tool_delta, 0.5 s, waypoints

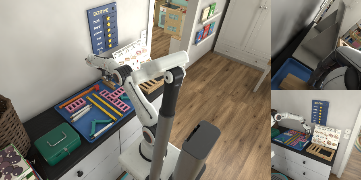R -214 998 1258, 1 100 0, 71 0 71, 3, tips 20 54 177, 34 76 178, 9 82 178, -14 60 80, -31 60 73. Base. Camera 1086, 1 67 75, 100 -2 0

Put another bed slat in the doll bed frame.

R501500490501500501497t501510497i499497499m500496498r500501499l500500500 B500500500
